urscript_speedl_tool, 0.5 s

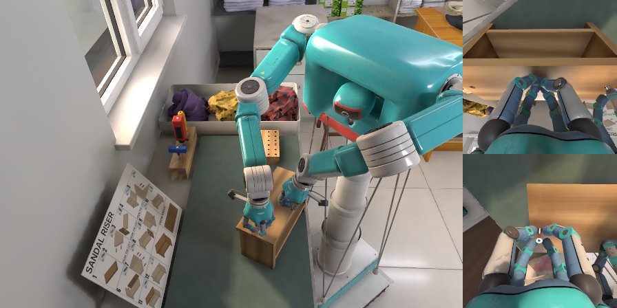R 23 886 624, 0 100 0, 97 0 25, 18, tips 0 -16 123, 15 0 123, 0 15 123, -15 0 123. L 115 897 722, -30 94 18, 20 25 -95, 0, tips 0 3 122, 6 0 122, 0 -4 123, -6 0 123. Base. Camera 1090, -5 68 73, 100 7 0

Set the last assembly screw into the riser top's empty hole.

speedl(in_tool([0.091, 0.004, -0.073, -0.19, 0.02, 0.00]), a=5) # right
rq_move(220) # right
set_thumb([0.000, 0.000, 0.000]) # right
set_index([0.000, 0.000, 0.000]) # right
set_middle([0.000, 0.000, 0.000]) # right
set_ring([0.000, 0.000, 0.000]) # right
speedl(in_tool([0.000, 0.000, 0.000, 0.00, 0.00, 0.00]), a=5) # left
rq_move(255) # left
set_thumb([0.000, 0.000, 0.000]) # left
set_index([0.000, 0.000, 0.000]) # left
set_middle([0.000, 0.000, 0.000]) # left
set_ring([0.000, 0.000, 0.000]) # left
set_base([0.000, 0.000, 0.000])
